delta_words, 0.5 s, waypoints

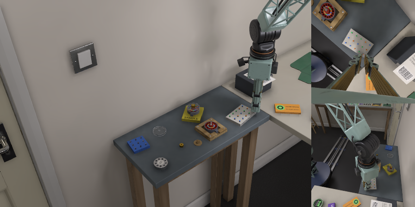R 344 947 1211, 0 100 0, 32 0 95, 12. Camera 990, -4 60 80, 100 7 0

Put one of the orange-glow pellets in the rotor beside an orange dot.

R down 8 close 12
